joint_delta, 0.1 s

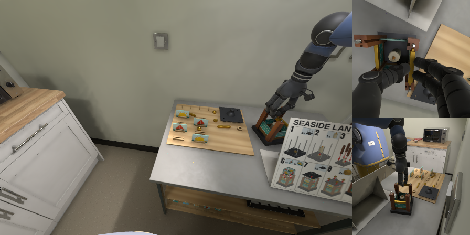R joints 123 40 -124 103 -72 24 32, 767 -276 171, -2 4 -100, -46 89 5, 4, tips 0 -13 176, 15 14 177, -15 13 178. Torso joints 589. Base. Camera 135 20 611, 70 24 -68, 32 -95 -1

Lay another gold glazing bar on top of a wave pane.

R495494486509514479512496t500518492i500487494m500485494 B500500500
